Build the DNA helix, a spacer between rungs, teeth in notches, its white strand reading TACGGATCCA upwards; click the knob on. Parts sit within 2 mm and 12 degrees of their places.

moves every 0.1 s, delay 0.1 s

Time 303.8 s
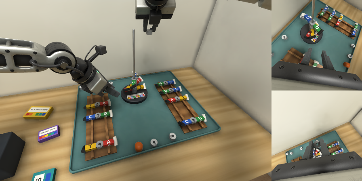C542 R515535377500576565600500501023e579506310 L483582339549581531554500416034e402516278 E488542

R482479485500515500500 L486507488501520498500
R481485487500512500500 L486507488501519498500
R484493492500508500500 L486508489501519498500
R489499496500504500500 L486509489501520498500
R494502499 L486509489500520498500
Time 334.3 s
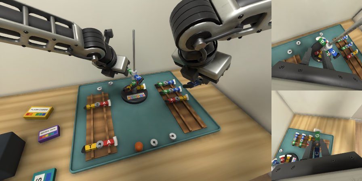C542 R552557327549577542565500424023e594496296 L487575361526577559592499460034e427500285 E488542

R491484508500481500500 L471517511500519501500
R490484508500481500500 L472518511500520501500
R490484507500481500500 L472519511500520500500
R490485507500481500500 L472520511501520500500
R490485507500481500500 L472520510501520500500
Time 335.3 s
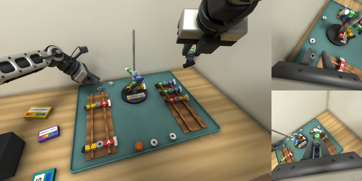C542 R540539335506577564600500491023e608500286 L459596371557576530547499412034e410541286 E488542

R487487508500481500500 L498506501
R486488507500481500500
R486488507500480500500
R486488508500480500500
R486489508500481500500
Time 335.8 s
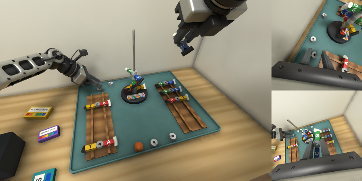C542 R534533339485577562597500523023e610503285 L459598371558576529546499411034e411543286 E488542

R485490507501481500500
R484491508501481500500
R484491508500481500500e497500504
R484492508500480500500e496500505
R485492508500480500500e495501507
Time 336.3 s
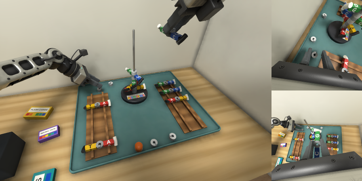C542 R525527344464577553583500556023e610505287 L459598371557577529546499411034e411542286 E488542

R484494508500481500500
R484495508500481500500
R484496508500480500500
R484497508500480500500
R484499508501481500500
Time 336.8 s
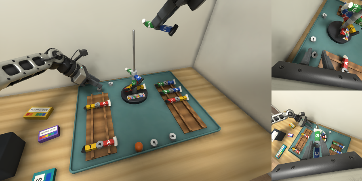C542 R517525348447577536557500582023e605506293 L459598371557577529546500411034e411542286 E488542

R484500508501481500500
R485501508500481500500
R485501508500481501500
R485502508500484501500
R487503507500487500500
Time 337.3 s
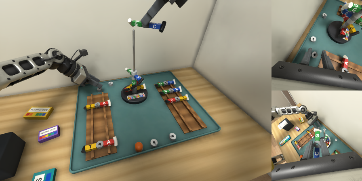C542 R508525352437576516525500597023e597508301 L459598371557577529546499411034e411542286 E488542

R489504507501491500500
R491504506501496500500
R495502504
hold
R500500500
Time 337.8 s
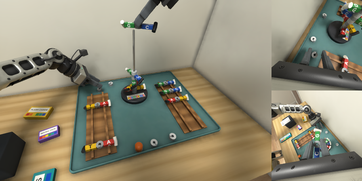C542 R504526355436576509514500599023e590509306 L459598371557577529546499411034e411542286 E488542

hold
R500500501 L499502500
R498500506 L498508501
R495501511 L498513502
R493502513 L498515501
R493502514 L499512501
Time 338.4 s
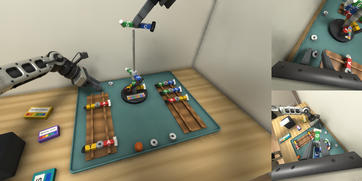C542 R502527359436576509514500599023e588509307 L458602372557577529546499411034e412544287 E488542

R493502513500500500500e486497505 L500508500
R494504512 L500505500
R497504507 L500503500
R500506502 L500501500500501501466
R501507500
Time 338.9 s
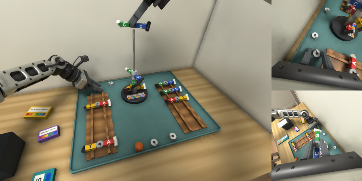C542 R500528364436577509514500599023e582509310 L458605372557577529546499411034e413547287 E488542

R501509499 L500499500500500500500
R500514499
R500519500
R500528500 L500496500
R500536500 L500492500
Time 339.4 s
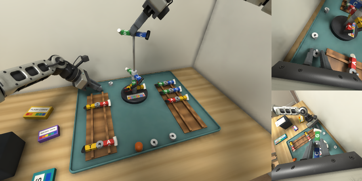C542 R500536364436576509514500599023e584512310 L458605372557577529545500411023e413547287 E488542

R500544500 L500486500
R500549500 L500482500
R500547499e506517501 L500484500
R500540500 L500489500
R500531500 L500495500
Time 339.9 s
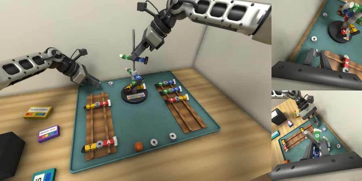C542 R500560364436576509514500599023e588522311 L458597372557577529545500411023e411543287 E488542

R500523500
R500515500
R501510500
R501507500
R500505500
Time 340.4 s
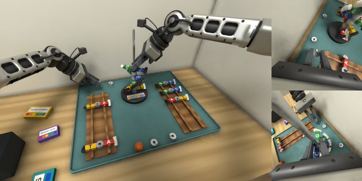C542 R500570364436576509514500599023e589526311 L458596372557577529545500411023e411542287 E488542

hold
hold
R500501499500500500511 L500495500500498500500
R500500499 L501489500500495500500
R503496499 L504478501501490500500
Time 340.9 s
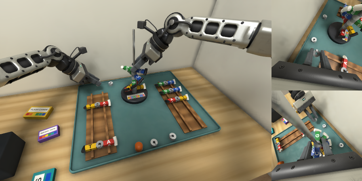C542 R500571364436576509514500599034e589527311 L458595372557577530547500412023e411541286 E488542

R508491499499499500500 L508470501500486500500
R515485498500497500500 L511463501500484500500e493464495
R521483499500495500500 L514461501500482500500e498460496
R526486503500490500500 L516460500500481500500e504458497
R531493510500486500500 L517461500500481500500
